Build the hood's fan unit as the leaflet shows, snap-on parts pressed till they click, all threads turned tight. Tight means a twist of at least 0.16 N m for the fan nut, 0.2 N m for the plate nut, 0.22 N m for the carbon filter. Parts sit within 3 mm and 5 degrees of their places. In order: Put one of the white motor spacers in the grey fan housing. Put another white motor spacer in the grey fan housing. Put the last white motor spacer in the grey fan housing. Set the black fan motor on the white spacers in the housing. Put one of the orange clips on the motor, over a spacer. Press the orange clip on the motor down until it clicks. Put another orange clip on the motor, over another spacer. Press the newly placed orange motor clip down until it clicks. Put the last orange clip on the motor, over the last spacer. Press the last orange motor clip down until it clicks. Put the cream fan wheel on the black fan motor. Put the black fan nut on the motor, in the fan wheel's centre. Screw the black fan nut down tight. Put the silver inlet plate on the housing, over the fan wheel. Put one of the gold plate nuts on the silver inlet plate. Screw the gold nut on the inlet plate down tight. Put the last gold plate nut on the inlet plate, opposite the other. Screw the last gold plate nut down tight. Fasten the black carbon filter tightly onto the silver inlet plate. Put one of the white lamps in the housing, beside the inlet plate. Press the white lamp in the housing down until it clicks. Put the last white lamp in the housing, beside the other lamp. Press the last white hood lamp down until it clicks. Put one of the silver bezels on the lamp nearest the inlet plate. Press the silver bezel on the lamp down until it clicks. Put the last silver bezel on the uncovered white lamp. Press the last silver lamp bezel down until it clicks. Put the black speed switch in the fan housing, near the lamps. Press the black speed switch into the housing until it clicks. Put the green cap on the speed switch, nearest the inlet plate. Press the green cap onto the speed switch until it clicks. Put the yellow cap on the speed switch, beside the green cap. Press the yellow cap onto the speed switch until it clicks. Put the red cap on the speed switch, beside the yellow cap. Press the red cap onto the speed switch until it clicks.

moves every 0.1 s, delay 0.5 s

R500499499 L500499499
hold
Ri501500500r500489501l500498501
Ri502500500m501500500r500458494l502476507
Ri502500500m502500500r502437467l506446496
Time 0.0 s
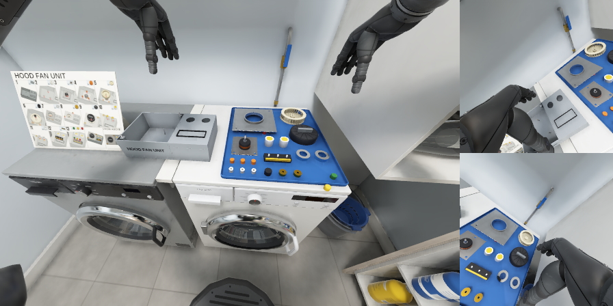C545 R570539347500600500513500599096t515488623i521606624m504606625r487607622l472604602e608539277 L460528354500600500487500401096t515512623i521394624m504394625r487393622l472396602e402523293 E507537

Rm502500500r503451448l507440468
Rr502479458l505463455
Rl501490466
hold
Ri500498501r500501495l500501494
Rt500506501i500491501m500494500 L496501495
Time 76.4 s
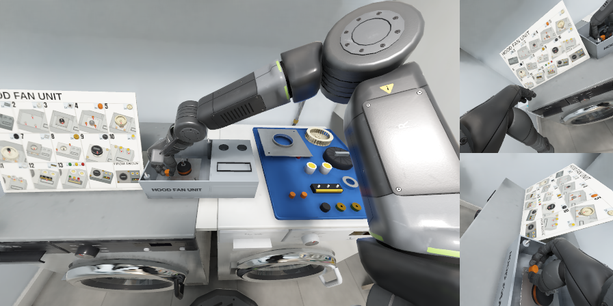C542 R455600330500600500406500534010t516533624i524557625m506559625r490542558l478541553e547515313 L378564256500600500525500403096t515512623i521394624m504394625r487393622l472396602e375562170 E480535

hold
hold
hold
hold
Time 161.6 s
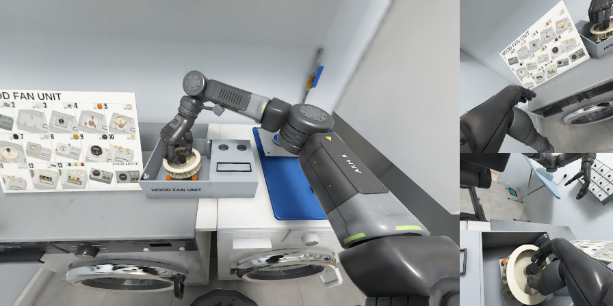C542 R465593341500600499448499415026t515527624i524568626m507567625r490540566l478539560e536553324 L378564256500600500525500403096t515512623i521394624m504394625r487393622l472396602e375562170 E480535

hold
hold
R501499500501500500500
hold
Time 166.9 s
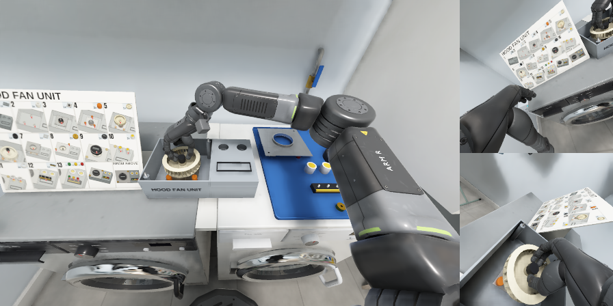C542 R465593341501600500403501477024t516527624i524567625m506566625r490542556l478542551e561549325 L378564256500600500525500403096t515512623i521394624m504394625r487393622l472396602e375562170 E480535

R501498499500476500500
Rt500502499i500500499m500500501
R503499500501502499500t500506498i500498499m500497499r500501500l500501500
R502500500501520499500t501510497i499496499m500495499r500500497l500500497
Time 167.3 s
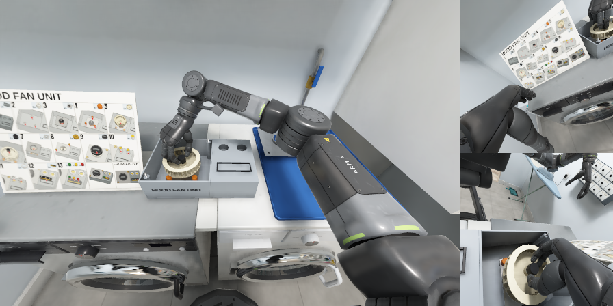C542 R465593341500600500448500415024t516527624i524566625m506565624r490541558l479541552e539553324 L378564256500600500525500403096t515512623i521394624m504394625r487393622l472396602e375562170 E480535

R502499500501541499500t501511497i499495499m500495498e550500510
R502499500500557500500i499494499r500500497l501500497
R503498499500561501500i499493498r500500497l501501497e565490504
R502498499500559501500m500496499r500500497
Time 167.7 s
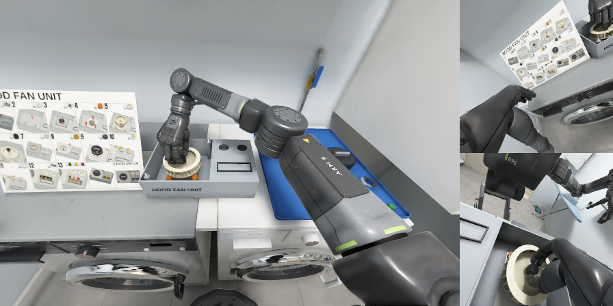C542 R465593341500600499466499406022t515528624i524565625m506566625r490540566l479539559e532553322 L378564256500600500525500403096t515512623i521394624m504394625r487393622l472396602e375562170 E480535

R502498499501556501500t503509498r500500497l500500498e544471494
R501498499501551501500r500500497l500500498
R501498499501547501500e518460490
R501498499500544501500
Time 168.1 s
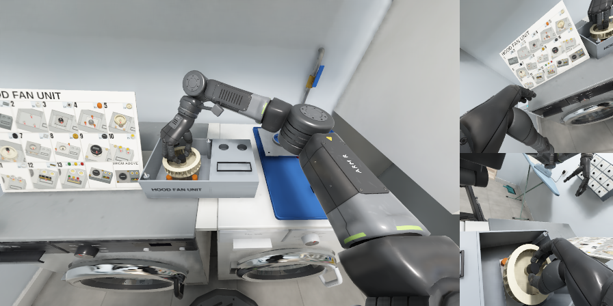C542 R465593341501600500417501445019t514530624i524564625m506564624r490540562l479540556e552552325 L378564256500600500525500403096t515512623i521394624m504394625r487393622l472396602e375561170 E480535

R501498499500544501500t503510498r500501498l500501499
R501498498500543500500
R501499498501543500500e485483496
R501499499501547500500r499501499l500501499e477492499
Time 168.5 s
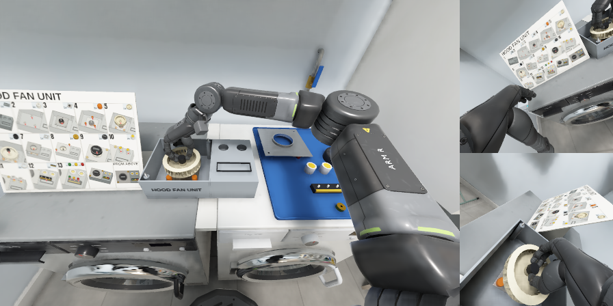C542 R465593340501600500402501518019t514530624i524564625m506564625r491540558l479540553e565540323 L378564256500600500525500403096t515512623i521394624m504394625r487393622l472396602e375561170 E480535

R501499499500553500500
R501499499500558500500
R500498499501560499500r500502500
R500499499501562499500e439492489
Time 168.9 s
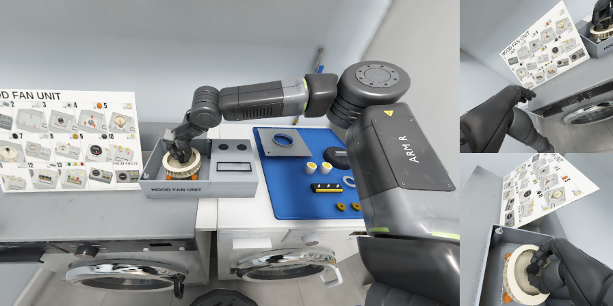C542 R465593340501600499427501568019t514530624i524564625m506564625r491541557l479541552e562529320 L378564256500600500525500403096t515512623i521394624m504394625r487393622l472396602e375562170 E480535

R500499499500563499500
R501499499500562499500
R500499499500562499500
R500499499500550499500
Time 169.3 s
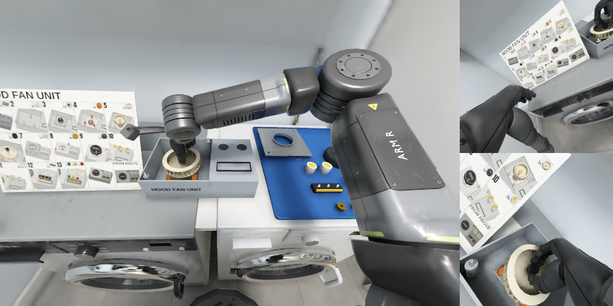C542 R465593340499600499484501599019t514530624i524564625m506564625r490542556l478542551e547526319 L378564256500600500525500403096t515512623i521394624m504394625r487393622l472396602e375561170 E480535

R501499499500528499500
R502499499500509499500
Rt504508498i499494499m500497499r500500499
Rt504506499i499495499m500498499
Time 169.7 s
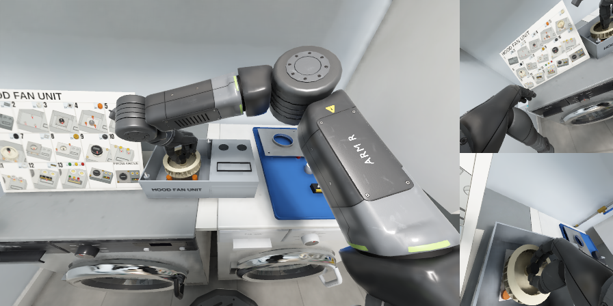C542 R465593340499600500562500579019t514530624i524564625m506564625r490543556l478542551e527528315 L378564256500600500525500403096t515512623i521394624m504394625r487393622l472396602e375561170 E480535

Rt503506498
hold
Rt501507498
hold
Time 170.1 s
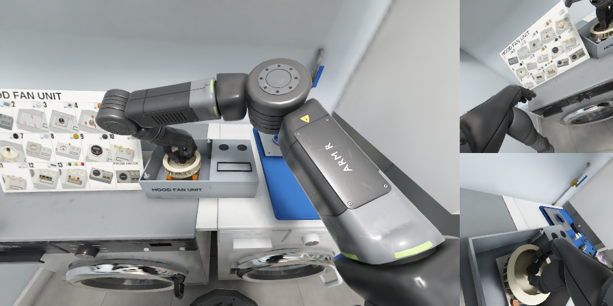C542 R465593340500600500579500561019t515530624i524564625m506564625r490543556l478542551e521530314 L378564256500600500525500403096t515512623i521394624m504394625r487393622l472396602e375561170 E480535

hold
Rt501503499i500497499m500499499
R502499499500496500500t501500500i500499500m500499500
R502499499500477500500t500499500i500501500m500501500
R502499500500455501500t500498500i500502500m500502500
R502498500500442501500m500502500e545486510
R503498500500439501500
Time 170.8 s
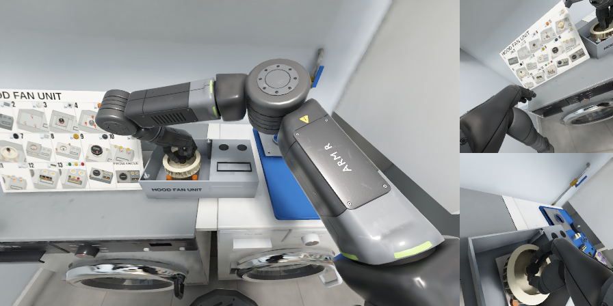C542 R465593340501600500579499561020t516529624i524564626m506564624r490543556l478542551e521530314 L378564256500600500525500403096t515512623i521394624m504394625r487393622l472396602e375561170 E480535

R502498499500439500500i500502500r500499502l500499501
R502499500500438500500i500501500r500498504l500499504e556506510
R501498500500439500500t499500500m500501500r500499504l500499503
R502498501500440501500r500500503l500500503e548513505
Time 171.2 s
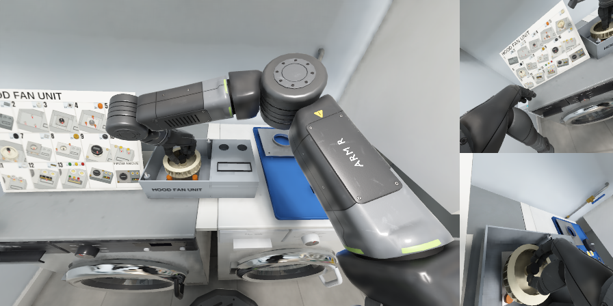C542 R466593340500600500542500591024t516527624i524566626m506566625r490543556l478542551e532527316 L378564256500600500525500403096t515512623i521394624m504394625r487393622l472396602e375561170 E480535

R501498501500445501500r500500502e539513503
R501498501500451501500l501500501
R501499501499454501500
R501499501499456501500
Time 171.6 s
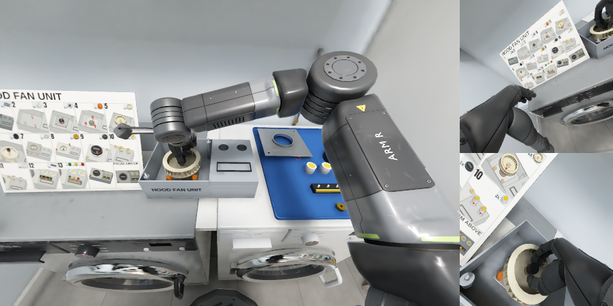C542 R466593340501600500462501592025t516527624i524568626m506566625r490541559l478541554e553528320 L378564256500600500525500403096t515512623i521394624m504394625r487393622l472396602e375561170 E480535

R501499502499457501500l500499500e503525506
R501499501500456501500
R501499501500453500500r500499501l500499501
R500500500500449500500r500500502l500500502e472528507
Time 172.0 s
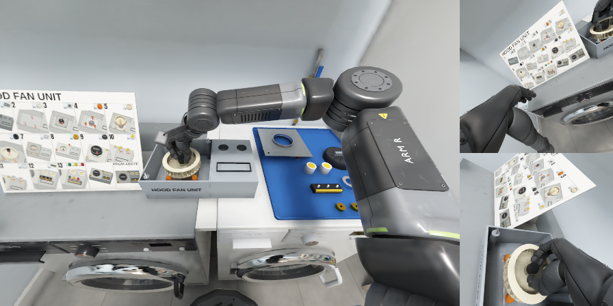C542 R465593340501600500412501547026t515527624i524568626m506567625r490541561l479541555e564535322 L378564256500600500525500403096t515512623i521394624m504394625r487393622l472396602e375562170 E480535

R500500500500445500500r500500502
R500499500500441501500r500500502
R500499499500438500500m500500501l501500501e436508495
R500499498500441500500t500502501i500496500m500498501r500499503l501499502
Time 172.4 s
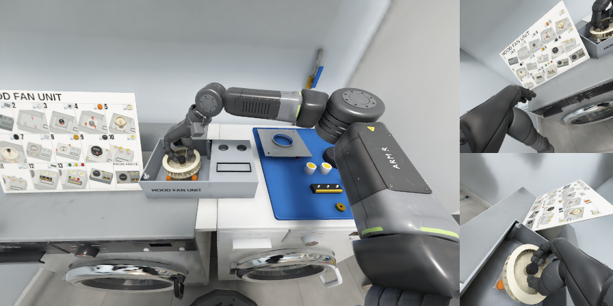C542 R465593341501600500401501490026t515527624i524568626m506567625r490541562l478540556e563546324 L378564256500600500525500403096t515512623i521394624m504394625r487393622l472396602e375562170 E480535

R501499498500460500500t500504500i500494499m500496500
R501499499500481500500t500505500i500495500m500495500
Rt500504499i499499500m500499500
R502499500501504499500t500508498i499497499m500498499r500501498l500501499
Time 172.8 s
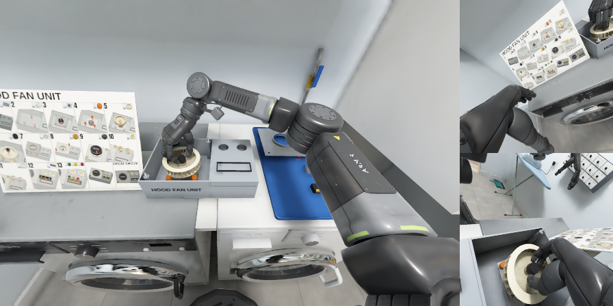C542 R465593341500600500435500424026t515527624i524568626m506567625r490541564l478540558e545553325 L378564256500600500525500403096t515512623i521394624m504394625r487393622l472396602e375562170 E480535

R502499500501524499500t500512497i499495498m500496498r500500497l500500497e527498507
R502499500501545499500t500511497i499494498m500496498r500500497l501500497
R503498500501558500500t501512497i499493498m500495498r500500497l501500497e566494508
R503498500500562501500t502511497r500500497
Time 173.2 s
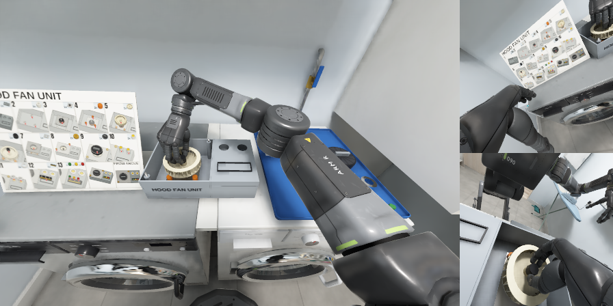C542 R465593340499600499467499406021t516528625i524564626m506564626r490540566l479539559e532552322 L378564256500600500525500403096t515512623i521394624m504394625r487393622l472396602e375561170 E480535

R502498500500559501500m500494498r500500497l500500498e553480497
R501498499500555501500e539468493
R501498499500550501500r500500497l500500498
R502498499500546501500
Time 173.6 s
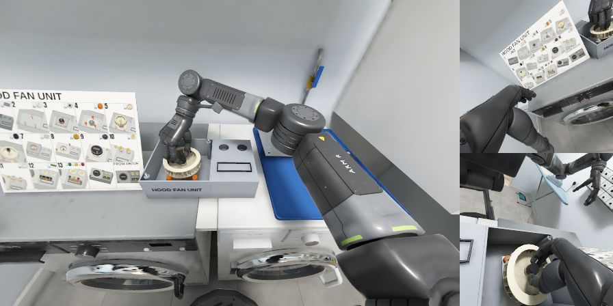C542 R465593341501600500427501432019t514530624i524564625m506564625r490540563l479539556e548552325 L378564256500600500525500403096t515512623i521394624m504394625r487393622l472396602e375562170 E480535

R502498499501543501500e502459488
R502499499501543500500t503511497r499501498l500501499
R502499498501543500500
R502499499500543500500e483485496
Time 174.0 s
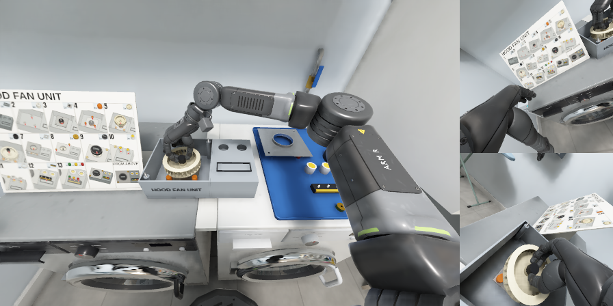C542 R465593340501600500400501500019t514530624i524564625m506564625r491540560l479539554e564541323 L378564256500600500525500403096t515512623i521394624m504394625r487393622l472396602e375561170 E480535

R501499499500548500500r500501499l500501499e475493499
R501499499500554500500
R500499499501558499500
R500499499501560499500r500502499l500501499e442487489
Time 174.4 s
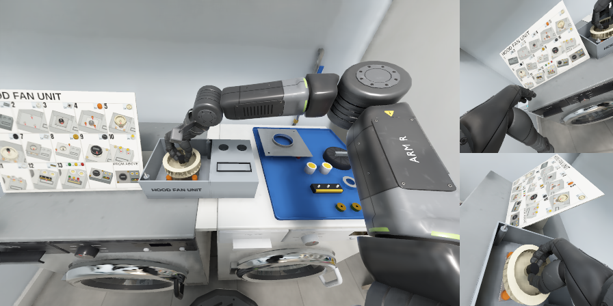C542 R465593340500600499416501554019t515530624i524564625m506564625r490541557l479540552e563527319 L378564256500600500525500403096t515512623i521394624m504394625r487393622l472396602e375562170 E480535

R500499499501562499500
R501499499500563499500
R501499499500563499500e443508487
R500499499500562499500t502510497e447519490
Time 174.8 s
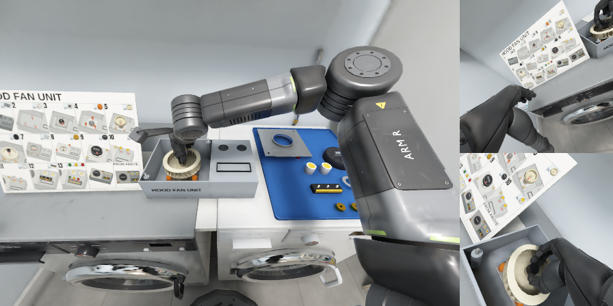C542 R465593340499600499468501595019t515530624i524564625m506564625r490541556l478541551e551524318 L378564256500600500525500403096t515512623i521394624m504394625r487393622l472396602e375562170 E480535

R500499499500546498500t501504499i499497499m500498499e464524496
Rt501500500i500501500m500501500
R502499499500489500500t500499500i500501500m500501500
R502499499500462500500t500499500i500502500m500502500
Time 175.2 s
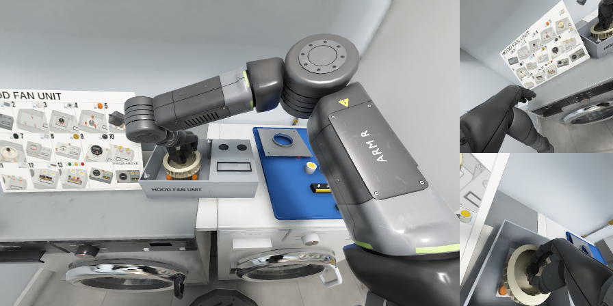C542 R465593340499600500557501582019t515530624i524563625m506563625r490543556l478542550e530523314 L378564256500600500525500403096t515512623i521394624m504394625r487393622l472396602e375561170 E480535

R503498499500445500500t500498500i500502500m500502500e544495514
R502499499500439500500
R502499500500439500500i500501500
R501499500500438500500r500499502l500499501e557506511
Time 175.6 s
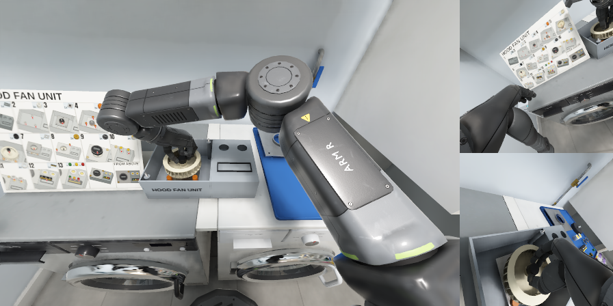C542 R465593340500600500575500566022t515528624i524565625m506565625r490543556l478542550e523529313 L378564256500600500525500403096t515512623i521394624m504394625r487393622l472396602e376561170 E480535

R502499500500439500500r500498504l500499503
R502499500499438501500r500497505l501498506e553514506
R502499501499442501500r500499506l501499504
R501498501500448501500
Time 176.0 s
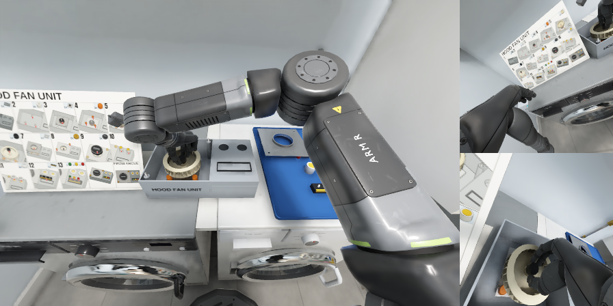C542 R465593340501600500508500600026t515526624i524567625m506567625r490543556l478542550e541528319 L378564256500600500525500403096t515512623i521394624m504394625r487393622l472396602e375561170 E480535

R501500501500454501500r500500503l500500502
R500499501499455501500
R501499501499456501500e503522505
R501499501500455501500r500500501l500500501
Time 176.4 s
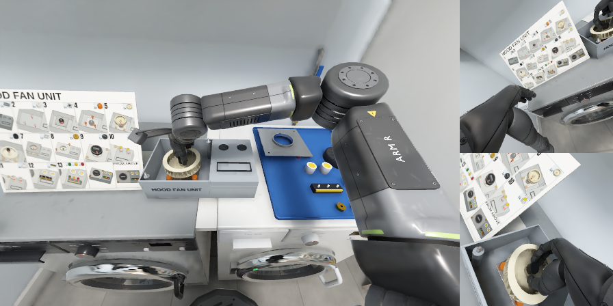C542 R465593340501600500428501569026t515526624i524567625m506567625r490540562l478540556e560533321 L378564256500600500525500403096t515512623i521394624m504394625r487393622l472396602e375562170 E480535

R501500501500453501500r500500501l500500501
R500499500500449500500r500500501e474526506
R500500500500445500500r500500501l501500501
R500499500500442500500
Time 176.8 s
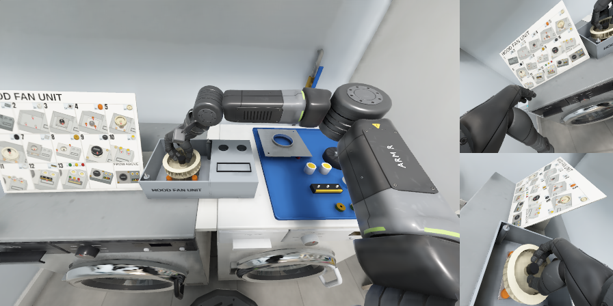C542 R465593340501600500401501517026t515526624i524567625m506567625r490540564l478540557e566542323 L378564256500600500525500403096t515512623i521394624m504394625r487393622l472396602e375561170 E480535

R500500499500439500500e438508496
R500499499500440500500l500499501
R501499499500457500500
R501499498500478500500
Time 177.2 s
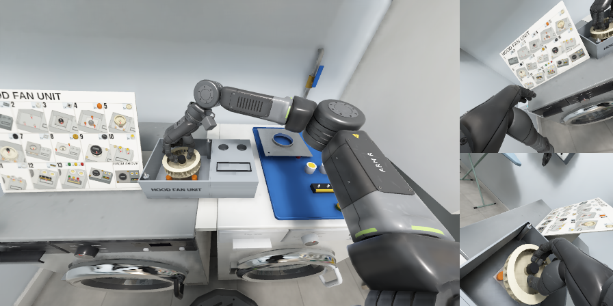C542 R465593341501600500409501459026t515526624i524567625m506567625r490540565l478540558e557551325 L378564256500600500525500403096t515512623i521394624m504394625r487393622l472396602e375562170 E480535

hold
R503499500
hold
Rt500505500i500495500m500496500
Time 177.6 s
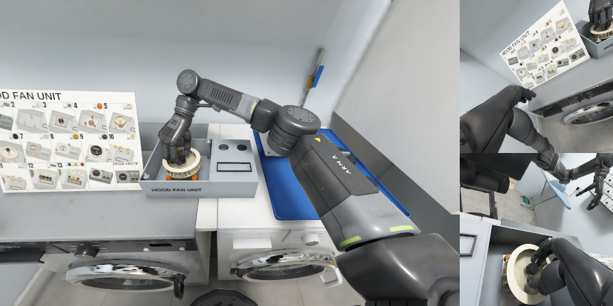C542 R465593340500600499460499408026t515526624i524567625m506567625r490540566l479539560e534553323 L378564256500600500525500403096t515512623i521394624m504394625r487393622l472396602e376562170 E480535

R500499499501499500500m500495500
R501499499501498500500t500505500i499495500
R501499500500499500500t500503499i499498499m500499499
R502499500500509500500t501508497i499497498m500498498r500500498l500501498
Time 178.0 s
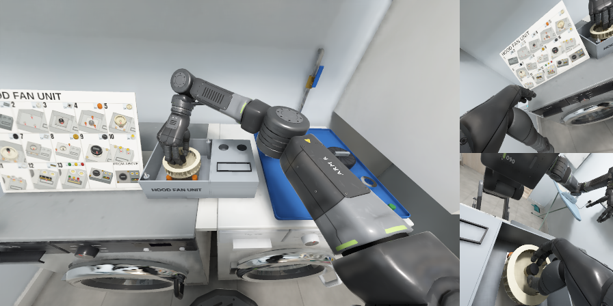C542 R465593340500600499465499406026t515526624i524567625m506567625r490540566l479539560e532553323 L378564256500600500525500403096t515512623i521394624m504394625r487393622l472396602e375561170 E480535

R502499501500531500500t501512496i499495498m500496498r500500497l501500497e535500509
R503499500500550500500l501500497
R503498500500560500500i499494499r500500497l501501497e567494506
R503498499500561501500t501509498m499495498r500500497l501500498
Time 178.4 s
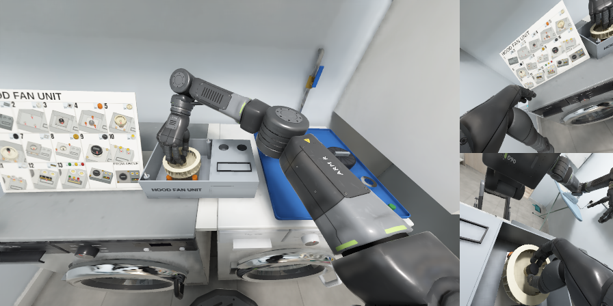C542 R465593340500600500466500406021t515528625i524564626m506564626r490540566l479539560e532553323 L378564256500600500525500403096t515512623i521394624m504394625r487393622l472396602e375562170 E480535

R502498499500557501500t502509498r500500497l500500498e547477497
R501498499500554501500r500500497l500500498
R501498499500549501500e522462491
R502498499501545501500r500501497l500501498
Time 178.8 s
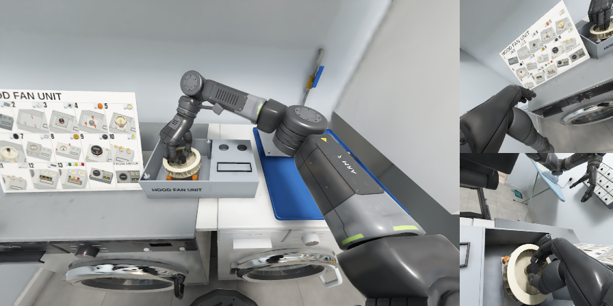C542 R465593341501600500423501437019t514530624i524565625m507565625r490540563l479539556e550553325 L378564256500600500525500403096t515512623i521394624m504394625r487393622l472396602e375561170 E480535

R502498499501543501500
R502499499500544500500
R501499499500544500500r499501499l500501499e487477494
R501499499500546500500e480491499
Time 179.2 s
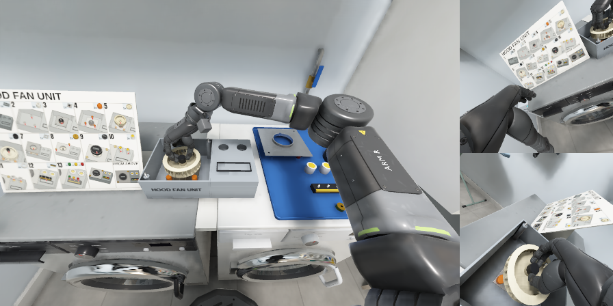C542 R465593341501600499400501504019t514530624i524564625m506564625r491540559l479540553e564543323 L378564256500600500525500403096t515512623i521394624m504394625r487393622l472396602e375562170 E480535

R501499499500551500500
R501498499500556500500t503510498r500502499
R501499499500560500500e447484492
R501499499500562500500
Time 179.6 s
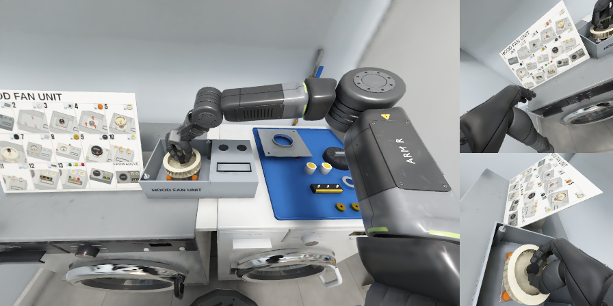C542 R466593341501600500418501558019t514530624i524564626m506564625r490541557l479541552e563530320 L378564256500600500525500403096t515512623i521394624m504394625r487393622l472396602e375562170 E480535

R501499499500563499500
R501499499500562499500e444503488
R501499499500562499500
R501499499500557500500t501507498i499496499m500497499
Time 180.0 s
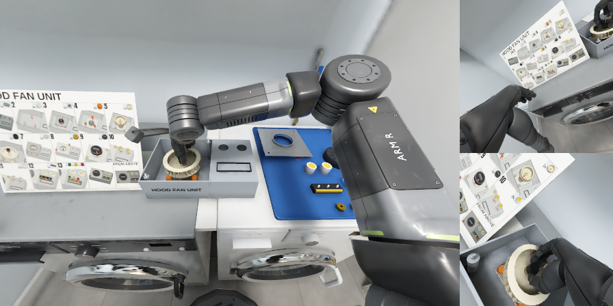C542 R465593340500600500476500597019t515530624i524564626m506564625r490543556l478542551e549527319 L378564256500600500525500403096t515512623i521394624m504394625r487393622l472396602e375562170 E480535

R501499499500536500500t500502500i500499500m500499500
R502499499500510500500t500499500i500501500m500501500
R502499500500478500500t500499500i500501500m500501500
R502499500499454500500t501498500i500502500m500502500
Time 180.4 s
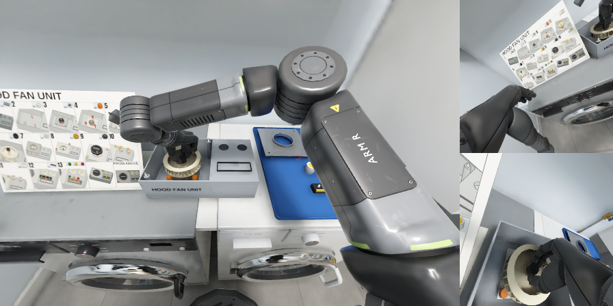C542 R466593340500600500556500583019t515530624i524564626m506564625r490543556l478542551e529527315 L378564256500600500525500403096t515512623i521394624m504394625r487393622l472396602e375561170 E480535

R502499500500441500500i500502500m500502500
R502498499500438500500m500501500e552493511
R502499499500439501500
R502498500500438501500t500499500r500499502l500499502e556505509
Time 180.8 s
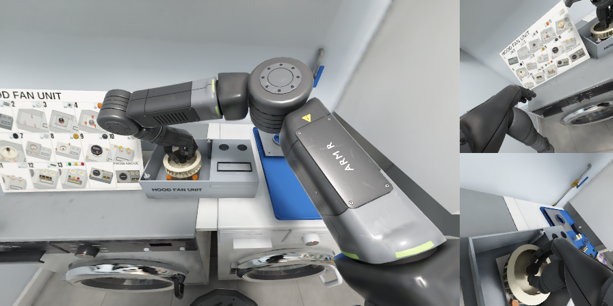C542 R466593340500600500572500569022t515528625i524566626m506565625r490543556l478542551e524529314 L379564256500600500525500403096t515512623i521394624m504394625r487393622l472396602e376561170 E480535

R501499500500439501500m500501500r500497503l500499504
R501498500500440501500r500499505l500499503
R501500500500445501500r500499503l501499505e537515503
R501499501500451501500
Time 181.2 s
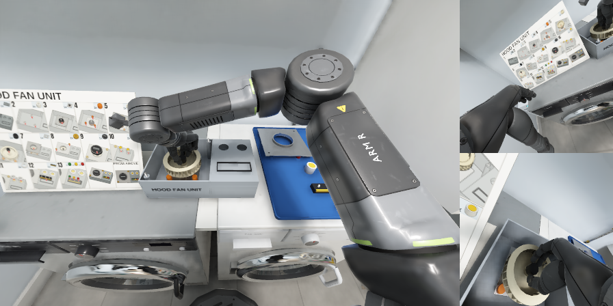C542 R466593340501600500501500600025t515527625i524567626m506566625r490543556l478542551e543527319 L378564256500600500525500403096t515512623i521394624m504394625r487393622l472396602e375561170 E480535

R500498501500454501500r500500502l501499503
R501499501499455501500r500500502
R501499502499456501500r500500502l500500501e502541509
R500499501500454501500r500500502l500500501e491552510
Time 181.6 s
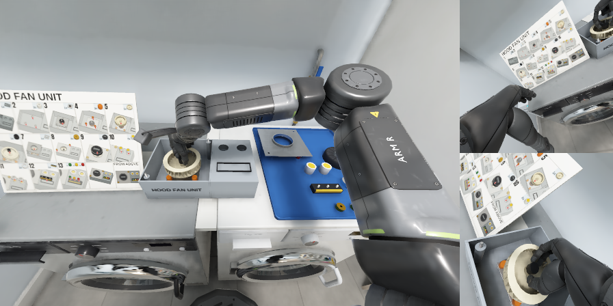C542 R466594341501600500424501565027t515526625i524568626m506567625r490541561l479540557e561533321 L378565256500600500525500403096t515512623i521394624m504394625r487393622l472396602e375562170 E480535

R500500501500451500500r500500502e478555509
R501498500500447500500r500500502
R501500500500443500500
R500499499500448501500t500506500i499494500m501496501r500500501
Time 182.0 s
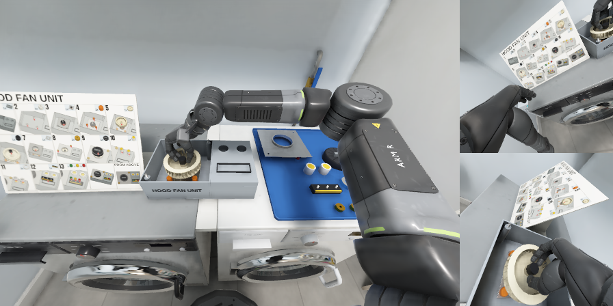C542 R465594341501600500402501518027t515526625i524568626m506567625r490541563l479539559e566543324 L378565256500600500525500403096t515512623i521394624m504394625r487393622l472396602e375562170 E480535

R500499499500467501500
R501499499500486500500m500495500
Rt500505499i500497499m500499499
R502499500501509499500t500509497i499495498m500498498r500500498l500500498
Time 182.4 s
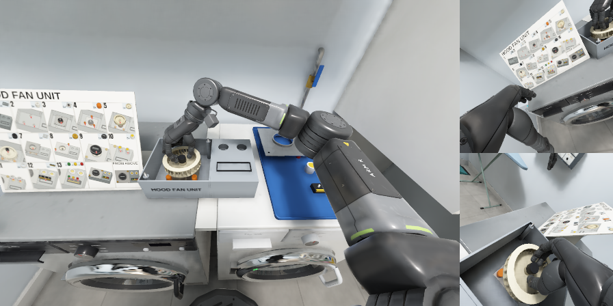C542 R466593341501600500413501451027t515526625i524568626m506567625r490541565l479539559e554558325 L378564255500600500525500403096t515512623i521394624m504394625r487393622l472396602e375561170 E480535

R502499500501531499500t500512496i499494498m500497498r500500497l501500497
R502499500500549500500m500496498e546494501
R503498500500556501500t501512497i499492498m499494498r500500497l501501497
R502498499500554501500t502511497r500500497e538476496
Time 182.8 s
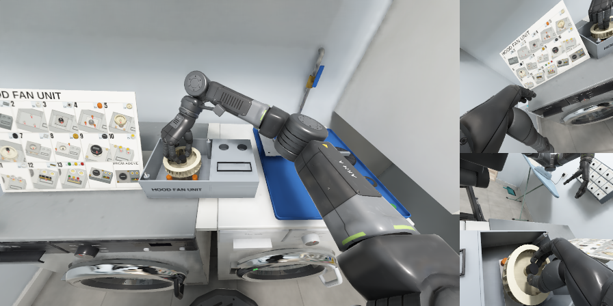C542 R465593341500600499431499428021t515529625i524565626m506564626r490541566l479539559e546559325 L378564256500600500525500403096t515512623i521394624m504394625r487393622l472396602e375561170 E480535

R501499499500551501500i499491498l500500498
R501499499500549501500r500500497l500500498
R501499499501547500500e503471496
R501498499500547500500t503512497r500501497l500501498
